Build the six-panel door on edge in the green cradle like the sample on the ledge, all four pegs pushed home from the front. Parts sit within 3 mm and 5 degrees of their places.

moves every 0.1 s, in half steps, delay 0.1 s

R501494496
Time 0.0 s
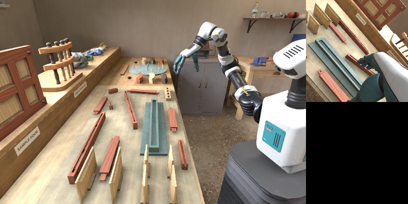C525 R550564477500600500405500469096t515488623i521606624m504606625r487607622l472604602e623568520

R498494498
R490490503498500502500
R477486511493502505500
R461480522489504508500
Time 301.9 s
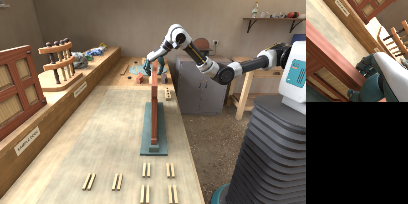C525 R506566471501599515400502490036t515521624i522573625m504571625r487572622l472572609e593565467

R504468497
R502452498t500501500
R502444498
R504452499
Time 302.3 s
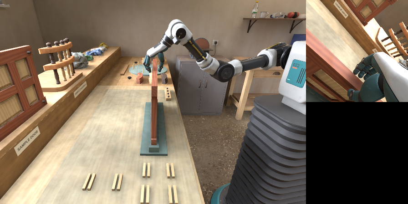C525 R506560471501599515400502490034t515522625i521571625m504572625r487572622l473573609e592561467

hold
hold
R502496498
hold
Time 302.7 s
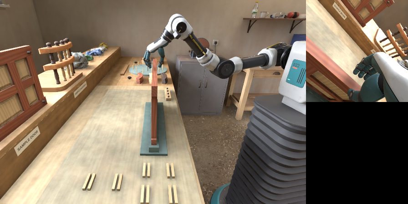C525 R506556471501599515400502490034t515522624i521571625m504572625r487572622l473573609e591556467

hold
hold
Rt500497501i500504501m500497498r500499499
Rt500487502i498515502m501484488r501488494l501496499
Rt500476501i496526501m501476472r501476479l504478490
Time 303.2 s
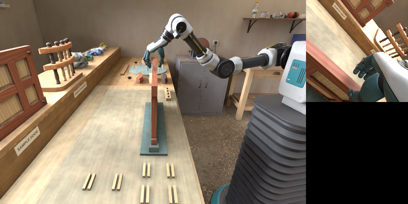C525 R506556471501599515400502490036t515521625i521573626m504570624r487571622l473573609e591556467

Rt501471498i495527498m502476456r502471460l507466472
Rt500477497i496520496m501489464r502480454l505471457
Rt500487497m501496481r502492466l502487461
Rm501499494l500499481
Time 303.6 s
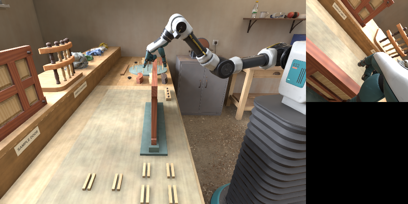C525 R506556471501599515400502490070t515489623i516604624m506544578r490540572l479538568e591556467

Rm500499496r500500495l500501495
R506496499t500508501i500495501r500500498l500501497
R517494516498510502500t500516501i499489502
R529494534495520507500t500516498i500488501
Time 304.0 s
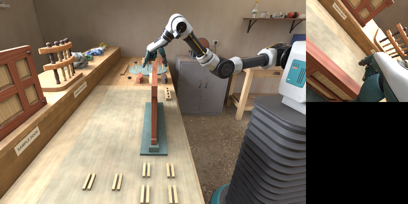C525 R507555472500599515400501493060t515495624i515598626m506543575r490540566l478539561e591557467

R542492552494528513500t500513493i500492500
R548492564494532515500t501512485
R553492569494534517500t501510485i500493490
R552494567494534517500t501511489i500491486
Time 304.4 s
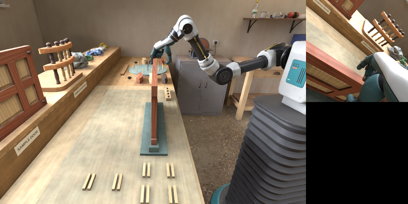C525 R516555484493599511401491514037t516513612i515588625m506543574r490540566l478539560e593569472

R555500571497534519500t501512495i501490483
R554508575501534518500t501508498i501491489
R552524579504534514500i501490495
R548538580505534509500i501490499
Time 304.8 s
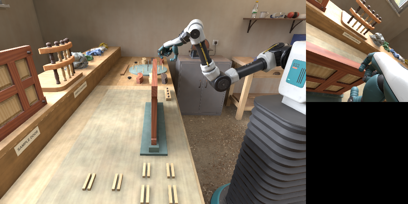C525 R525556498483598512408480535021t517523607i516576608m506543574r490540566l478539560e596578478

R538558577507530503500t500499500i501495500
R525574575508524497500i501496500
R514584569509518493500t500501500
R507586564508514489500t500503500
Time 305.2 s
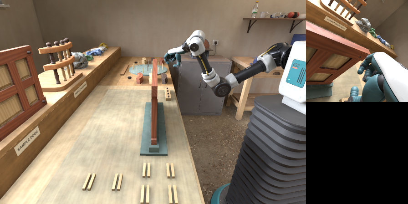C525 R531569515485597520417477551018t517523606i517569608m506543574r490540566l478539560e603591489

R505588560508512487500t500501499i500498499
R503588558508510485500t500506498i501493497m500500498r500501498l501500498
R503592558510508482500t500501499i500498499m501500500r500501500l501500500
R500592557510506482500t500506499i500495498m500500498r500501498l500500498
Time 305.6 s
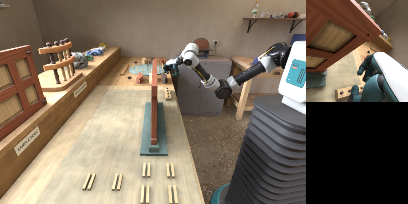C525 R532588528497597526419482557012t517527605i518564606m506543573r490540565l479539559e611599500

R500594557509506480500t500499502i499504502m500500501r500500501l500500501
R500592557509504480500t500499501
R502592556509504480500
R502594556507502481500
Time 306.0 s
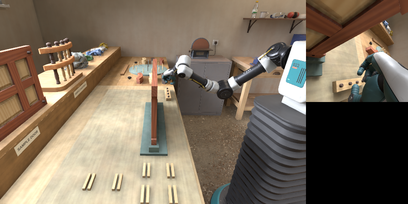C525 R532609540512594532419490558012t517528606i517566608m506543574r490540566l479539559e616602507

R502592556507502481500
R502588554508500483500
R502572542506498487500
R505552532504498489500
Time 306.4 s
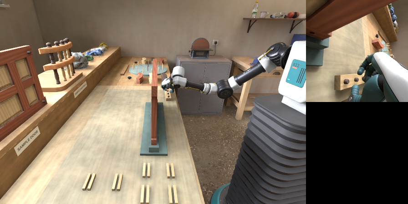C525 R532628552524590536419498559013t517527606i517567608m506543574r490540566l479539560e618603510

R504526516
hold
R502496498
hold
hold
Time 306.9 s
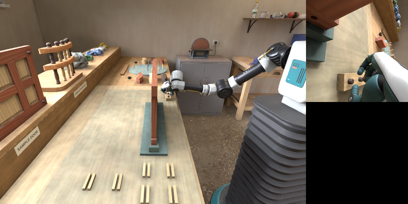C525 R533633555527589538419500558013t517527606i517567608m506543574r490540566l479539560e618602510

R505514507
R511530517t500502500i500499499
R513534518i500497499m500500499r500500499l500500499
R510526513t500503500i500496500m500501500r499500500l500499500
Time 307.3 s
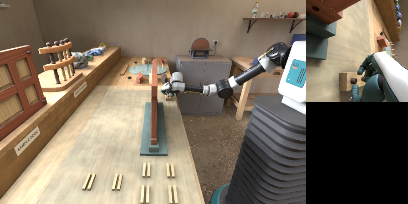C525 R534638558527589538419500558012t517528606i517567608m506543574r490540566l479539560e619603511

R507514505t500501500i500498500l500500499
Rt500501500i500499500m500500501r500500501l500500501
Ri500499500m500499500r501500500l501500500
Rt501503499i501496499m500500497r500500497l501500498
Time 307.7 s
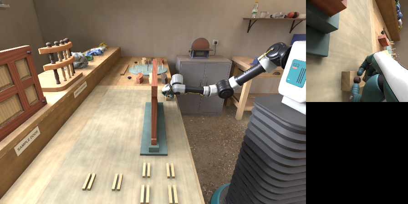C525 R534641559527589538419500558009t517530606i518564607m506544574r490540566l478539559e620603512

Rt501503499i501495499m500500497
Rt501503499m500500497l501500497
Rt500503499i500496499m500500497r500500497l501500497
Rm500500497
Rt500502500m500500497r500500497l500500498
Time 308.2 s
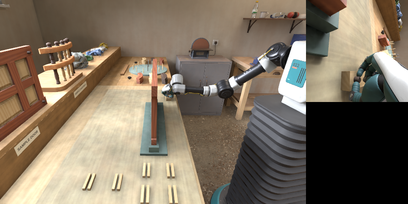C525 R534641559527589538419500558004t518533605i518561606m506543570r490540563l479539556e620603512

R504496497t500502500i500497500m500500497r500500497l500500498
R504492497m500500497l500500498
R504488497t500502499m500500497r500501497l500501498
R502480500i500497499
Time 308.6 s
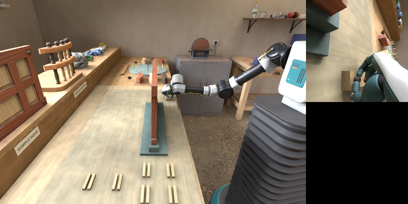C525 R535640559527589537419500558002t518534605i518559607m506543566r490540559l479539553e620604512

R502472500t500501500i500498500m500501499l500501499
R502464498m500501501r500501501l500501501
R504464497m500501502
R502468500t500502499m500500503r500501502l500500502
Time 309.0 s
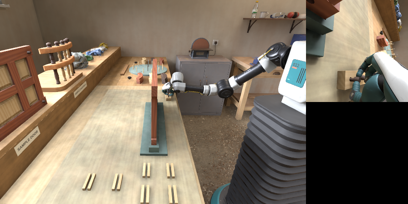C525 R535637559527589538419500558003t518534606i518559607m506544565r490541558l479540552e620603513

R502476500
R502484498
hold
hold
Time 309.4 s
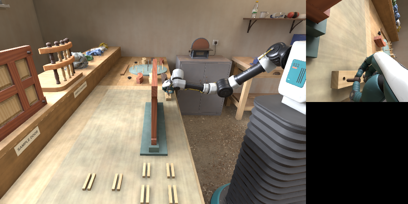C525 R535632559527589538419500558002t518534606i518559608m506544567r490542559l478540554e619602513

hold
R501494492499506508500
R499490482496512517500
R498490474492516526500
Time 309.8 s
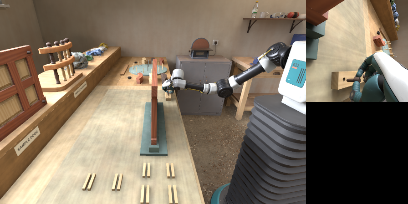C525 R534632558525590536421498561002t518534606i518559608m506544567r490542560l478540554e619602513

R496490472490518528500
R496494472490520530500
R496496472490522530500
R496500472489520532500
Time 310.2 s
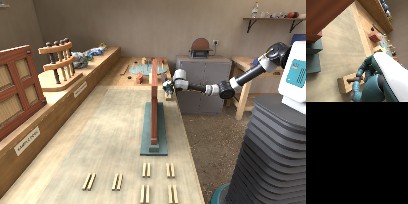C525 R532631552509596527433486573002t518534606i518559608m506544567r490542560l478540554e623606512

R494500473489520532500
R494502475491520532500
R494502477490518530500
R496504476489518532500
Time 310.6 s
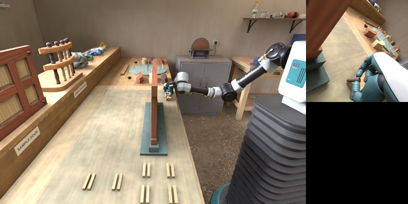C525 R530632547492598520446479581002t518534606i518559608m506544567r490542560l478540554e625608511

R496502476489518532500
R496504476489518532500
R494504477487516532500
R496504476487516532500
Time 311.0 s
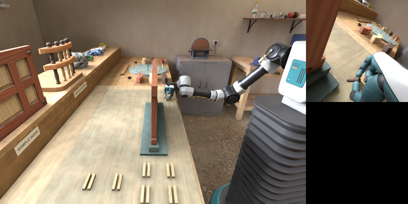C525 R528634541470594513464476590002t518534606i518559608m506544567r490542560l478540554e630612508

R497502478487516532500
R497502478486516530500
R496502476484516531500
R496500476485514533500
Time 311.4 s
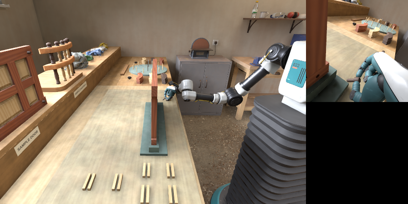C525 R526634537451587509480479596002t518534606i518559608m506544567r490542560l478540554e634615506

R497500478485514533500
R497500480482514531500
R499500478482512531500
R499500478482512531500
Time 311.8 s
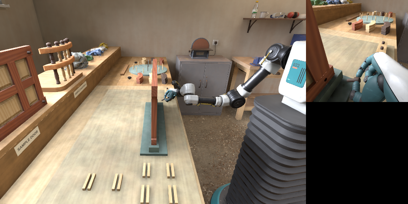C525 R524635532433574504493488599002t518534606i518559608m506544567r490542560l478540554e637617504

R497498480482512531500
R497498480480512531500
R497498480480510531500
R495498482480510529500
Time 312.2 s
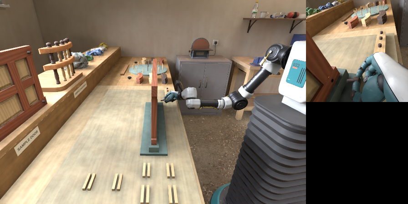C525 R523634528419558502503501600002t518534606i518559608m506544567r490542560l478540554e640619501

R491498483482508527500
R480496489488506516500
R471496494495502507500
R477494497
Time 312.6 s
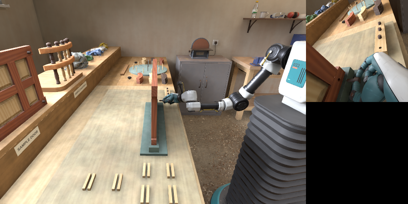C525 R519634526412548501506511599002t518534606i518559608m506544567r490542560l478540554e640619500

hold
R502496500
hold
hold
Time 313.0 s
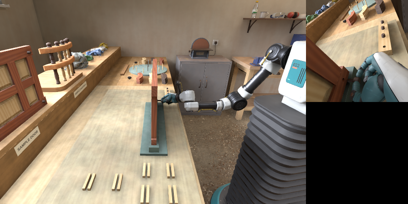C525 R517634526412547500506511599002t518534606i518559608m506544567r490542560l478540554e637618499

hold
hold
R500498500
hold
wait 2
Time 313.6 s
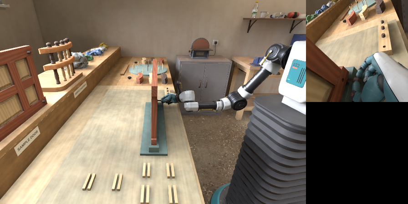C525 R517634526412548500506511599002t518534606i518559608m506544567r490542560l478540554e637618499

R502492498502500502500
R499490496503500504500
R497490494501500504500
R493492497
R490494498
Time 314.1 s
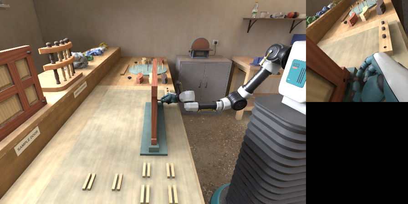C525 R516633526411546501506510599002t518534606i518559608m506544567r490542560l478540554e636618499

R490496499
R490496498
R490496499
R490496498
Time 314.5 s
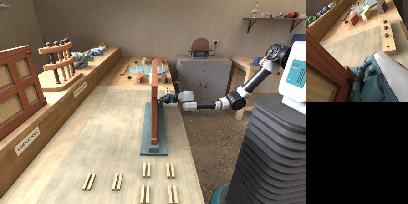C525 R514633526411546501506510599002t518534606i518559608m506544567r490542560l478540554e633616498

R490496499
R490494498
R491496497
R491496497
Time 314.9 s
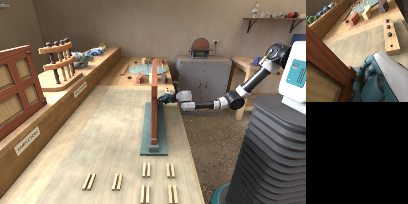C525 R511633526411546501506510599002t518534606i518559608m506544567r490542560l478540554e632615497

R490496499
R490496499
hold
R500496498t501501501i501497499m500500501r500499501
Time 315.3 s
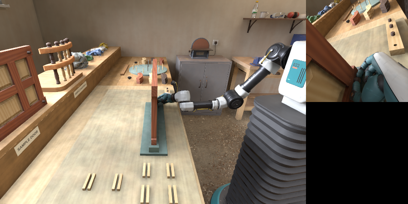C525 R509633526411546501506510599002t517534605i518559607m506544567r490542560l478540554e629614497

R502496498
hold
hold
hold
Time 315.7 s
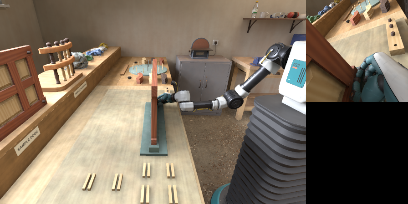C525 R509633526411546501506510599002t518534606i519559608m506544568r490541560l478540554e629614497

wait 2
Rt500501500i500499499
Rt500499500i500499500
Rt500497500i500502500
Rt500495502i500504500
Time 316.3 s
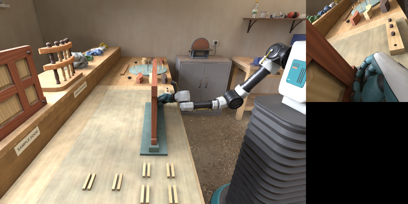C525 R509633526411546501506510599002t517534606i519559608m506544568r490541560l478540554e629614497

Rt500495501i500505500
hold
hold
Rt501497500
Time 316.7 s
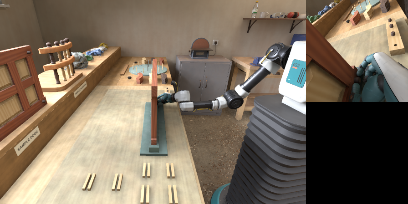C525 R509633526411546500506510599009t517530606i519564608m506544568r490541560l478540554e629614497

R514496500t500495501i499503500m500500503r500500502l500500502
R536496501502502498500t500494501m500500504r500499503
R549496515502504490500t500498500m500500505
R541492532505504479500r500499503l500500502
R527490547508504471500t500502500
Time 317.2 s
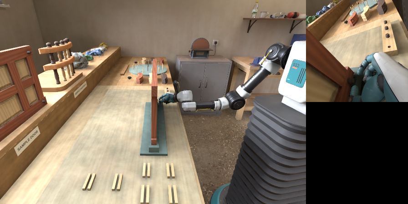C525 R515633527413548502507509599015t517525607i518567608m506544572r490540563l478540556e634617498

R520492552507504465500m500500501r500500502l501499503
R514492555505502463500
R512490553502502461500
R512490555502500461500r500500501
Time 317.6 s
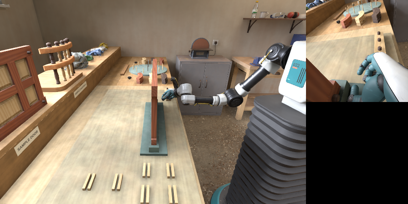C525 R520633538426567506511503599014t517527607i518567608m506544574r490540565l479540559e631614504

R514494553502498461500
R516496554500496462500
R516494552500494462500
R516494550501494464500
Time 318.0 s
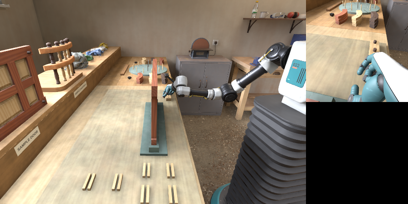C525 R523633549447585506510499600013t517527607i518567608m506544574r491540566l479539559e625608510

R515494548501492464500
R514494542499492464500
R514492538501490464500
R515492534501488464500
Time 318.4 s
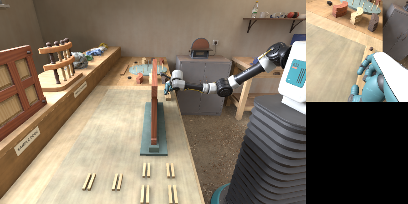C525 R526634560470595503504498600013t517527607i518567608m506544574r491540566l479539559e618601514

R515492532501486464500
R517492530501486465500
R516492526501486467500
R516492524502488471500
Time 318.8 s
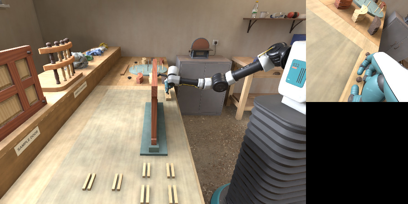C525 R530633568499600502492498600013t517527607i518567608m506544574r491540566l479539559e609590515

R513492516501490478500
R511494508500492486500
R507494503499496494500
hold
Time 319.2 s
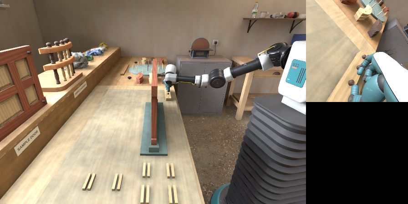C525 R532633571512599502486500599013t517527607i518567608m506544574r491540566l479539559e606586515

hold
hold
R508516499
R512536498t500502500i500499500
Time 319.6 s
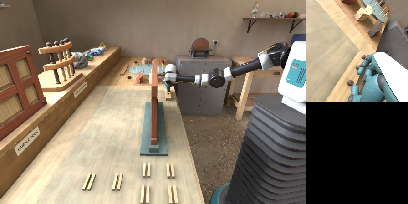C525 R533632571513599502485500599013t517527607i518567608m506544574r491540566l479539559e606586515

R512544498t500503499i500497499m500500499r500501499l500500499
R508534499500500500500t500503500i500497500m500500501r500501500l500499500
R506518497t500502499i500498499m500500499r500500499
Rt500501500i500499500m500500501r499500501l500500501
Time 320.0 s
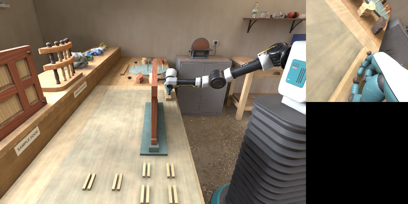C525 R534641571513599502485500599010t517529606i518565607m506544574r491540566l479539559e606587514

Ri500499500m500500499r499500500l500501500
Rt500501499i500497499m500500497r500500497l500501498
Rt500503499i500496499r500500497l501500497
Ri501496499m500500497r500500497l501500497
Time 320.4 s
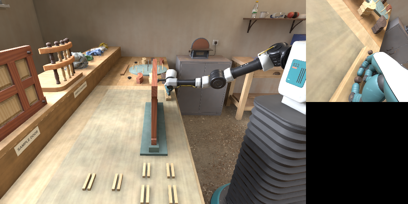C525 R534641571513599502486500599007t517531605i518563606m506544571r490540564l479540558e606587514

Rt500503499i500496500m500500497r500500497l501501498
Ri500497500m500500497l501500498
Rt500502500i500497500m500500497r500500497l500500498
Rm500500497r500500497l500500498
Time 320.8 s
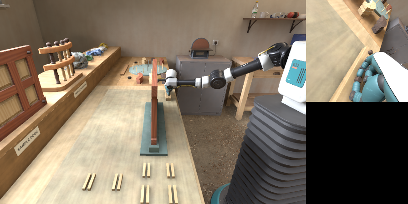C525 R534641571513599502485500599003t517534605i518560606m506544568r490540561l479540555e606587514

Rt501502500i501497500m500500497l500500498
Rt501503499i501496499m500500497r500501497l500501498
R504496497m500500497l500501498
R504494497t500503499m500501498
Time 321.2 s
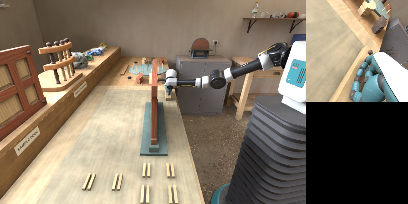C525 R534641571513599502485500599002t518534605i519560607m506544564r490541558l479541553e606587514

R504492497i500496499r500501499l500501499
R504486497t500502499l500501499
R504478497t500501500i500498500m500500501r499502500
R506472497m500500503r499501502l501499501
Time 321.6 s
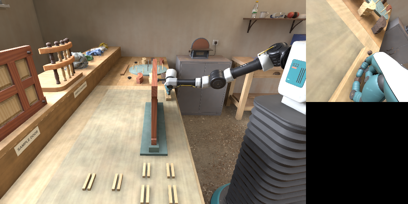C525 R534640571513599502485500599002t518535605i518560607m506545563r490542557l478542551e607588514

R504466497r500500502l501499502
R504464499i501497499m500499503r500499503l501499503
R502468500
R504476499
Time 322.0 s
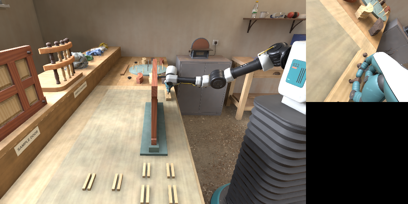C525 R534634571513599502485500599002t518534606i519559608m506544566r490542559l479541554e607588515

R504484497m500500501
Rt500502499
hold
hold
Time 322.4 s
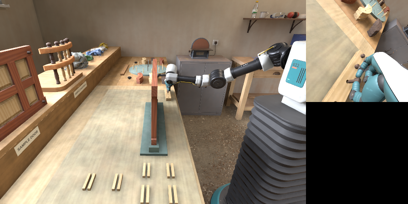C525 R534632571513599502485500599002t518534606i519559608m506544568r490542560l479541554e607588516

hold
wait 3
R501484492503502510500
R496470486509506519500
R493460481510506529500
